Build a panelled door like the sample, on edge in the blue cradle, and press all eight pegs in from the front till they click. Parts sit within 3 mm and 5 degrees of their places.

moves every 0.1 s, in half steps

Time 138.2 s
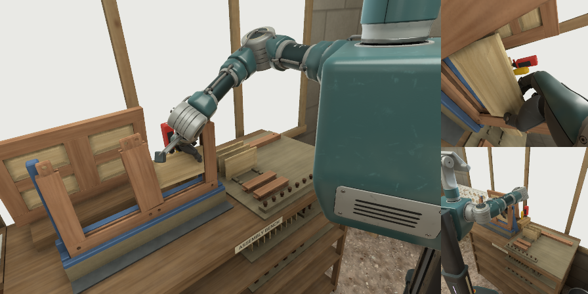C525 R473592427532585541432491572033t515521624i524569625m506569626r490540566l479539559e530519443

R497500503t500504500
R497500503t500506500
R497500503t500508499
R497500503t500509499
Rt500510498
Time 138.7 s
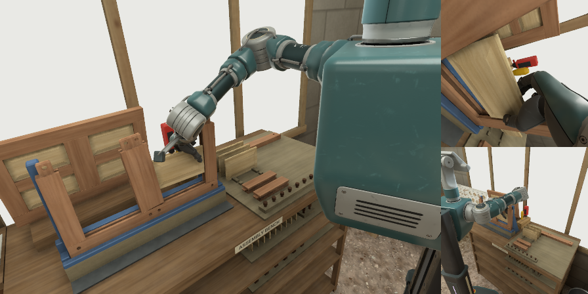C525 R473592428532586541432491572036t515519625i524569625m506569626r490540566l479539559e530519443

Rt500512498
Rt500513498
Rt501514498
R497498501t501515498
R496498505t501516497
R495498507t501516497
R493498506t501517497
R493498508t501519497
Rt501520496
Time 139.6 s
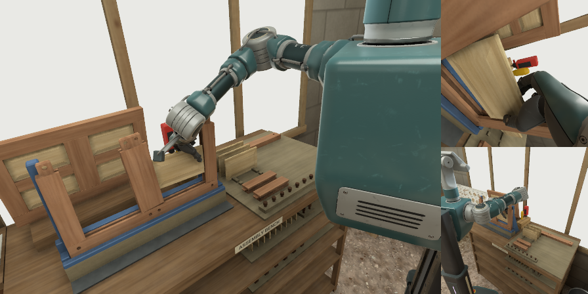C525 R473592428532586540432492572036t514518625i524569625m506569626r490540566l479539559e530520443

R493498508t502522496
R492500510t502523495
R492500510t502524495
R502500494500500500500t502521495
hold
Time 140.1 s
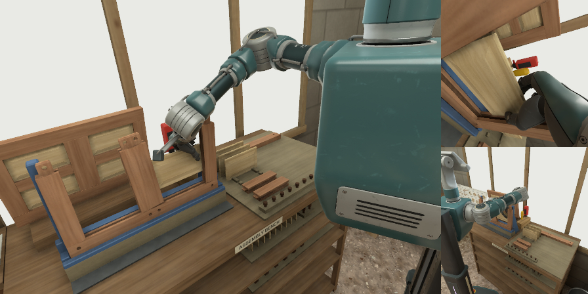C525 R472592429533585540432492573028t514526624i524569625m506569626r490540566l479539559e530520443

R500498496
Rt503513496
hold
Rt503511497
R496496499501500503500t503510497
R498496493t503509497
R498496489t503509498
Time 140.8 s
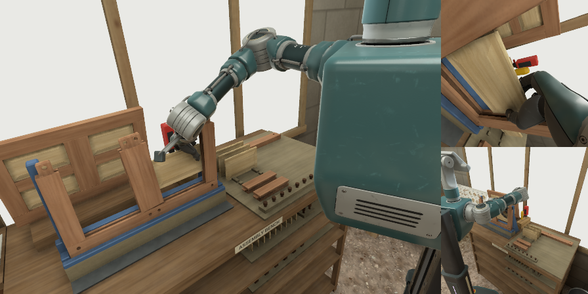C525 R473592428532586540432491573025t515529623i524569625m506569626r490540566l479539559e530520443

R499496487t503507498
R498496489t503505499
Rt502503499
Rt501501500
Rt500499501i500499501m500497500
Rt499496501i500496500m500494499
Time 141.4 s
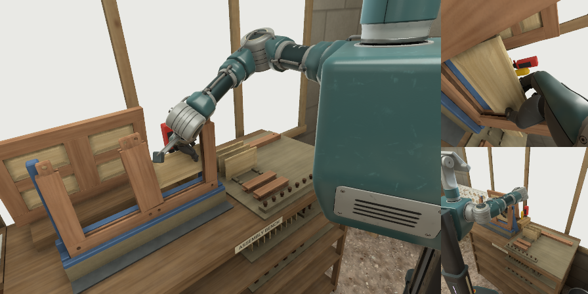C525 R472592427532586541432491572023t517531624i524569626m506567626r490540566l479539559e529520443

Rt498496501i500495500m500494500
Rt498496501i500494500m500495500
Ri500495500m500495500
Rt500499500i500494500m500494500
Ri500494500m500495500
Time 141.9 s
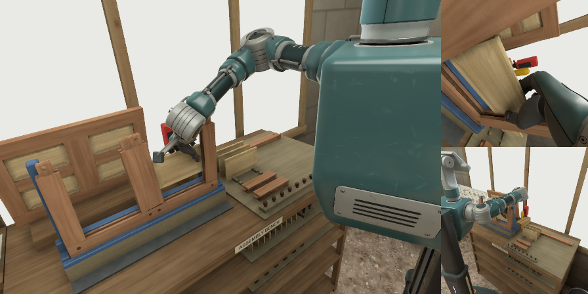C525 R472592427532586541432491572018t515526624i524560626m506558626r490540566l479539559e529520443

Ri500494500m500495500
Ri500494500m500494500
Ri500494500m500494500
Rt500503500i499498499m500499499
Rt501517496i498493497m499494496r500500498l500501499
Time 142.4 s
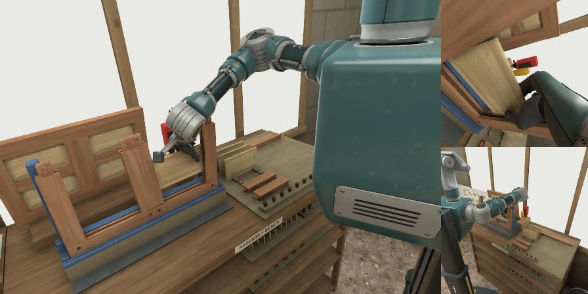C525 R472592427532586541432491572011t515527624i524554626m506553625r490540566l479539559e529520443

Rt503533487i496486492m499487491r500500497l500500497
Rt505543478i495479489m498480487l501500497
R501498496t505540479i496479488r500500497l501500497
Rt506540479i496477488m502480487r500500497
Rl500500498
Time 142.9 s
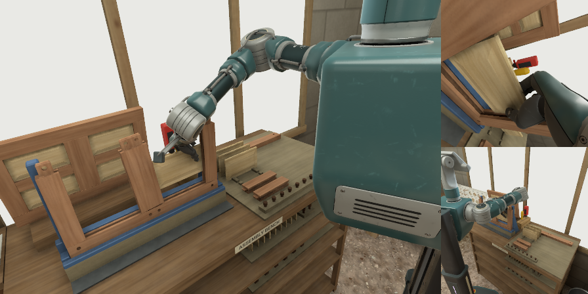C525 R473592427532586541432491573007t516532623i523554625m506553625r490540561l479539555e529520443

Rt504539479r500500497l500500498
hold
Rr500501497l500501498
R498498495
R496498494
R495496492r500501499l500501499
R493496491503500499500
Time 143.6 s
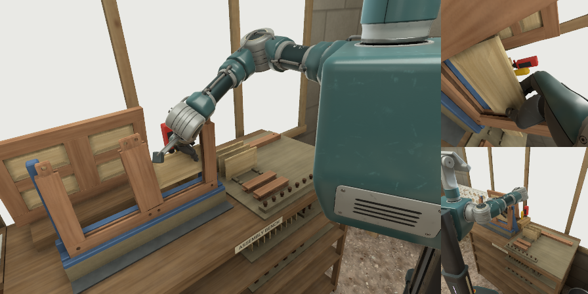C525 R473592427532586541432491573007t516531623i523554625m506553625r490541557l478541552e529520442

R491494490503498497500
R491490490503498497500t504540479r499501499l500501499
R490488488503500497500
R490488488503500497500
hold
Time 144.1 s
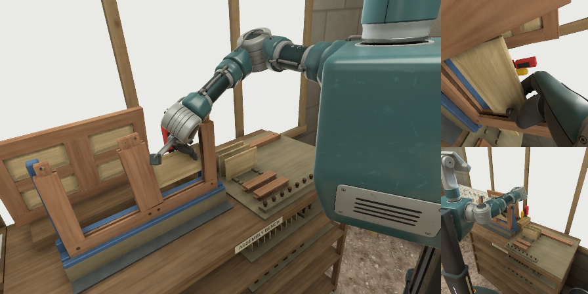C525 R472591426535583543432492573007t515531623i523554625m506553625r490542556l478542551e526520441

R491494490503498499500
hold
R493494489
hold
R492494493
R491496495
